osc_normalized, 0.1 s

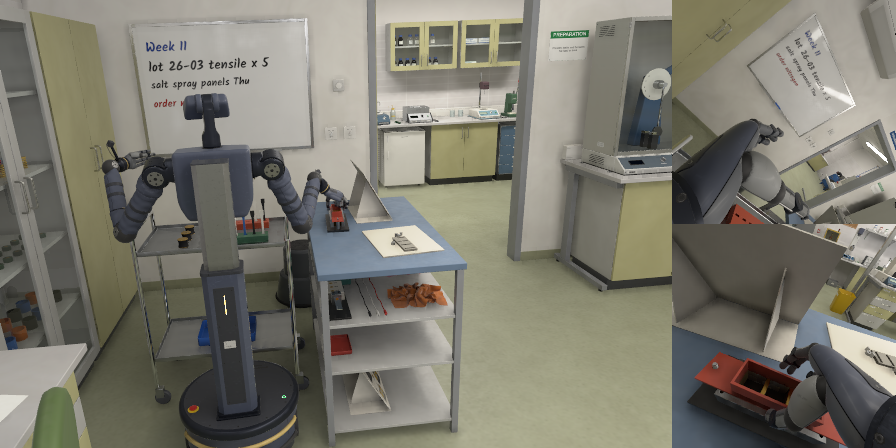R 497 -551 939, 35 -4 -94, -11 -99 0, 62, tips 15 8 124, 24 85 126, 6 85 125, -10 40 65, -21 39 59. L 508 327 1280, 36 -93 8, -93 -35 4, 96, tips 15 12 123, 21 -106 124, 4 -106 125, -13 -107 122, -28 -104 102. Base. Camera -1978 -177 1661, 94 -14 -31, -16 -99 -4

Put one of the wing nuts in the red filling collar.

[0.000, 0.000, 0.071, 0.000, 0.000, 0.000, -0.30, 0.000, 0.000, 0.000, 0.000, 0.000, 0.000, 0.000, 0.000, 0.000, 0.000, 0.000, 0.000, 0.000, 0.000, 0.000, 0.000, 0.000, 0.000, 0.000, 0.000, 0.000, -1.00, 0.000, 0.000, 0.000, 0.000, 0.000, 0.000, 0.000, 0.000, 0.000, 0.000, 0.000, 0.000, 0.000, 0.000, 0.000, 0.000, 0.000, 0.000]
